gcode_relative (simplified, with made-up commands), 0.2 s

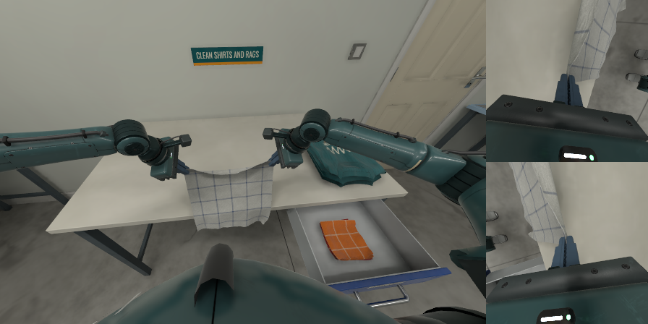R 507 -160 998, 38 28 -88, 92 0 39, 2. L 505 136 996, 37 -28 -89, -92 2 -39, 2. Base. Head -7 43. Camera 111 -10 1381, 73 -9 -68, -12 -99 0

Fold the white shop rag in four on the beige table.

T1 G91 G1 X23.2 Y-0.1 Z-13.6 A-0.1 B-1.2 C0.1 S0.0
T2 G91 G1 X23.2 Y-0.2 Z-13.7 A-0.2 B-1.1 C0.0 S0.0
